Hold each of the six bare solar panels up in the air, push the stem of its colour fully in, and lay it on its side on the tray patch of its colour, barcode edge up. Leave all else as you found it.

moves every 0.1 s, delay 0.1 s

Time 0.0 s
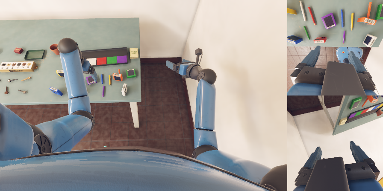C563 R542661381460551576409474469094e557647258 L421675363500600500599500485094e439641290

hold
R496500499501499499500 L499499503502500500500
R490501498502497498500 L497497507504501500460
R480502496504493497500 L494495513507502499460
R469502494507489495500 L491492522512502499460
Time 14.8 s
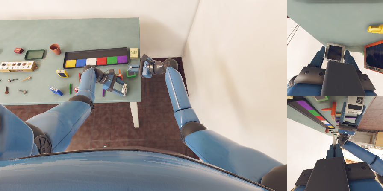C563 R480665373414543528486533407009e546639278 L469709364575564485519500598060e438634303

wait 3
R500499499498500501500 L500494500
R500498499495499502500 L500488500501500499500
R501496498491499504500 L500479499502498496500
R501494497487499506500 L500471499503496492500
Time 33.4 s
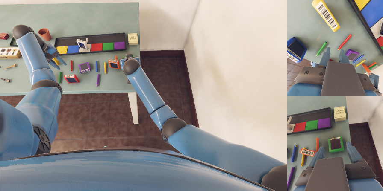C563 R479669392487564575599500517073e528634280 L384670380521598503580481557032e412619311

L492502489500517508500
L493502489501517508500
L493502488501517508500
L493501489501515508500
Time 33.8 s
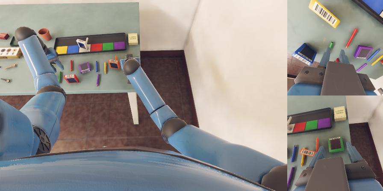C563 R479670392487564575599500517073e528634280 L381671375509600500594492534032e415623307

L494500492501513507500
L497501495500509504500
L499501497500504502500
L499500499500501501500
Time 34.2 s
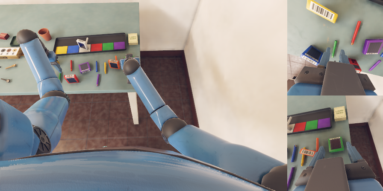C563 R479669392487564575599500517073e528634280 L378672372501600500599499517032e418627304

hold
hold
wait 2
R499506503 L501507500
R499513506 L501514500
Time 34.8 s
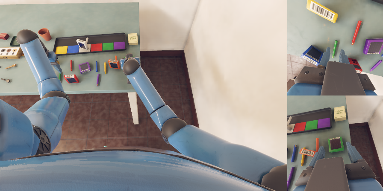C563 R479669392487564575599500517073e528634280 L378672372500600500599500517032e418627304

R499518508 L500520500
R499518509 L500521500
R499513506 L500515499
R499507502 L500507500
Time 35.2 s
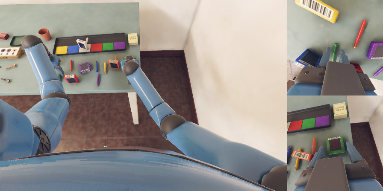C563 R478677396487564575599500517073e527632283 L378680372500600500599500517032e418628303

R500501501 L500502500
hold
hold
R500500499500500499476 L500500500500500500468
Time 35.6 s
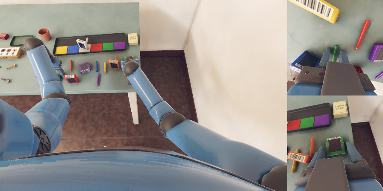C563 R478678397487564575599500517073e526631284 L378682372500600500599500517032e418628303

hold
L500499499
hold
hold
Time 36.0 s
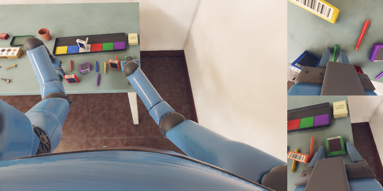C563 R478678396488564575599500517066e526631284 L378682372500600500599500517028e418628303

L500500500
hold
hold
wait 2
R500495500 L501495500
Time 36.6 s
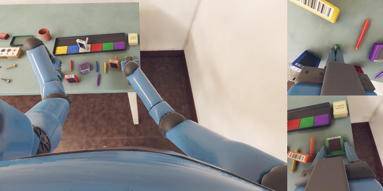C563 R478678396488564575599500517059e526631284 L378682372500600500599500517008e418628303

R500489500500500501500 L502489502500499499500
R499482500500501503500 L507482508501496497500
R499478499501503505500 L513478515501493495500
R499478499501504508500 L519478522501489492500
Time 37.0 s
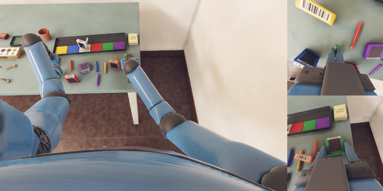C563 R478673396487564576599503515059e527632283 L381676374503600501598497521008e418627304

R499481499500505510500 L525481526502486489500
R499482499500506510500 L528484526503485489500
R498484499501506510500 L529486523503485489500
R498485499501505510500 L530486520503485488500
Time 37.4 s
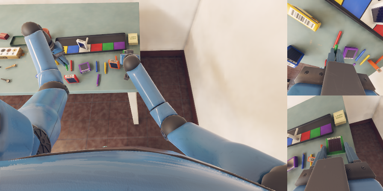C563 R477664396484561577598517507059e528633282 L392668385517598506590482541008e418621310

R498485498500505511500 L531488518503485488500
R498485498500506511500 L532490516503485489500
R499487499501506510500 L532491514503485489500
R499488499501505510500 L532492513503485488500
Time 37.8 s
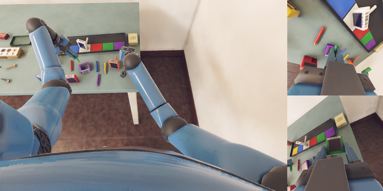C563 R476658395481558579594533499059e528634281 L406663393531594516573465559008e420621312

R498488499501505511500 L533493512503485488500
R498488499500506511500 L533493511503485489500
R498489498500506510500 L533494509503485489500
R499489498501506510500 L534494508503485488500
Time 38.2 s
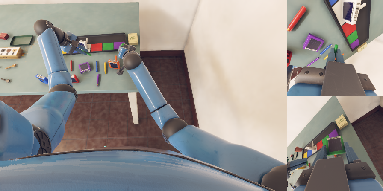C563 R476653395478554581587548491059e529635280 L420660399542586529550452572008e424625310

R499490498501505510500 L534495506503485488500
R498490499501505510500 L535497504503485488500
R498492499500506510500 L536499502503485489500
R499494499500505510500 L537501499503485489500
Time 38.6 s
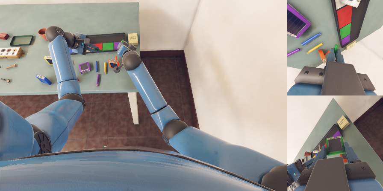C563 R475649394477550584578561485059e529635278 L436659401548577543523442578008e431632303

R499495499501504509500 L537502497503485489500
R500497499501503506500 L537502495503487490500
R500498499500502503500 L536502493502489491500
L530500495502493494500
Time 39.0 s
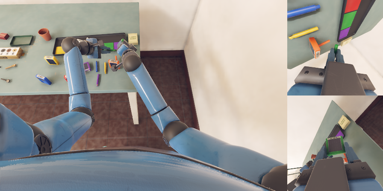C563 R475647394477547585569569481059e529636277 L452660400549567556497437578008e439640293

L522498497501496497500
L512499499
L504500500
hold
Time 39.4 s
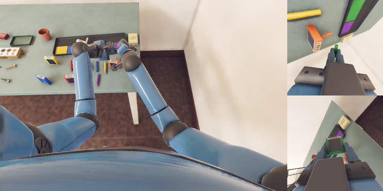C563 R475647394477547585569570480059e529636277 L460660399548564559490437577008e443643287

hold
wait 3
R499500500 L501499499
R497501500 L502498498501500500500
R496501500 L503497498
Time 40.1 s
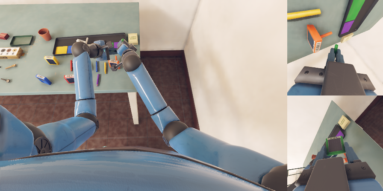C563 R474647394477547585569570480059e529636277 L460659398548564559490437577008e443643287

R497501501 L503497499
R498501501 L502498499
L502499500
R498500500 L502499500
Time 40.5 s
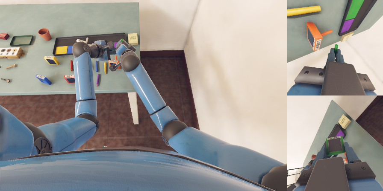C563 R473648395477547585569570480059e528635278 L462658398548564560490436576008e443643287

R498500500
R498500500 L502498499
R498501500
L502499499
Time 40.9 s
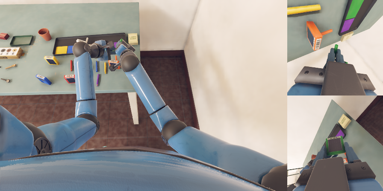C563 R473648395477547585569569480059e528635278 L462658398548564560490436576008e444643287

R498500500
hold
hold
R497501500500499501500 L504498499500501499500
R495502501 L506496498
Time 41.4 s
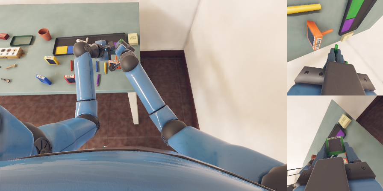C563 R472648395477547585569569480059e528635278 L462658398548564560490436576008e444643286

R493502501500498501500 L508495498501502499500
R492503501 L509495497501503498500
R492503501500498502500 L508496497
L508496497
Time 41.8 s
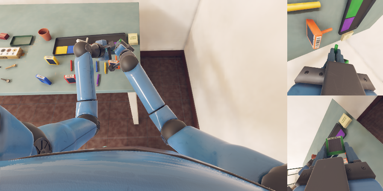C563 R471649395477547585569569481059e527635279 L463658398548564560490436576008e444643286

R493503501
hold
R495502500 L506498498
R498501500500499501500 L504499499500502499500
R500500500500500500500 L501499500500501500500
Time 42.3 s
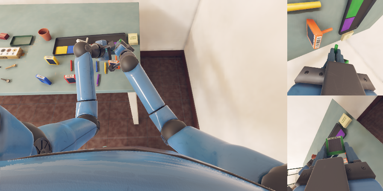C563 R471649395476547585569570481059e528635278 L463658398548564560490436576008e444643286

R501499499 L499500500500500500500
hold
R501499499500501500500
hold
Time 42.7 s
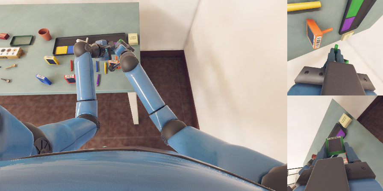C563 R471649395476547585569570481059e528635278 L463658398548564560490436576008e444643286

hold
R501500500 L499500500500500500511
R500500500 L500500500
hold
R500499500500499500500
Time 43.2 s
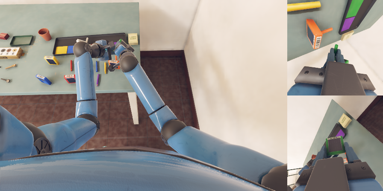C563 R472649395477547585569570480059e528635278 L463658398549564560490436576017e444643287

hold
hold
hold
hold
L495496496
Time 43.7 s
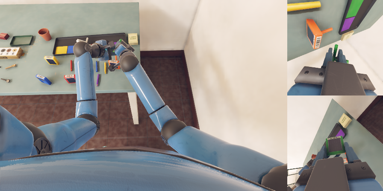C563 R472649395476547585569570481059e528635279 L463658398549564560490436576019e444643286

L489492492
R501501500503498497500 L486489489500501501500
R503502500505495493500 L487487489500502501540
R505502500508492491500 L493488492501504501540
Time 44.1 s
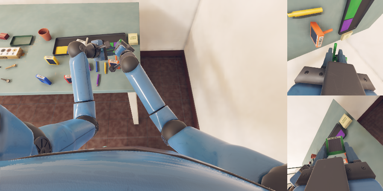C563 R472649395476546586571569483059e528635278 L459655395548564559491436576019e443644285

R506502500510490489500 L498490495501505501540
R506502500510490488500 L500491496500505500540
R504500499510490488500 L500492496500505500540
R503500498511489488500 L500492497501505501537
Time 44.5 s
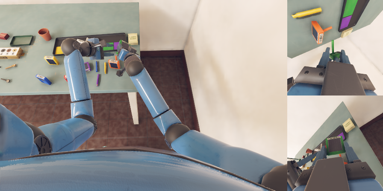C563 R474650395470538588583555504059e531638275 L457650392552564556497435576042e441643286

R503499497511489488500 L500492497501505501500
R503499496510490488500 L501492496500505500500
R503498495510490488500 L501493495500505500500
R503499495510490488500 L501493495500505501500
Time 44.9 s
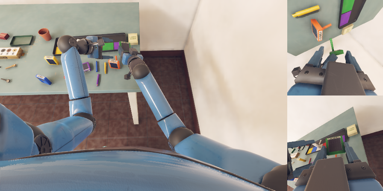C563 R475650394463531588589539524059e535640273 L457647390555564553503435576072e440642288

R502499494511489488500 L501493495501505501500
R501498493511489488500 L501494494501505501500
R501498492510490488500 L501495494500505501500
R501498492510490488500 L501495493500505500500
